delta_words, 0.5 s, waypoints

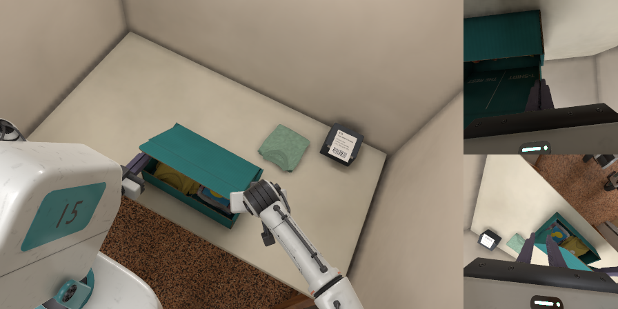R 164 916 343, 12 94 31, -99 14 -6, 30. L -148 1028 546, 47 26 85, -88 5 47, 3. Base. Camera 1179, 9 88 47, 99 -11 0

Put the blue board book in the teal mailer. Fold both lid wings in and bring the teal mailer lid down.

R left 5 up 21 away 16 tipnear 9 ccw 17 tipright 3 open 25 L down 5 near 2 tipaway 5 tipright 3 open 2 B500500500
